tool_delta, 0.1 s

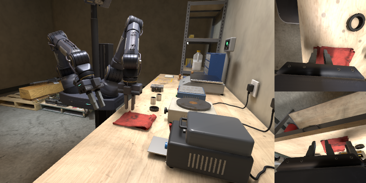R -160 249 646, 43 86 -27, 48 4 88, 31. L -28 283 725, 0 100 0, 95 0 -32, 22. Camera 321, 1 27 96, 100 -3 0

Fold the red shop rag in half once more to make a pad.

R500500500 L495498494500500486505
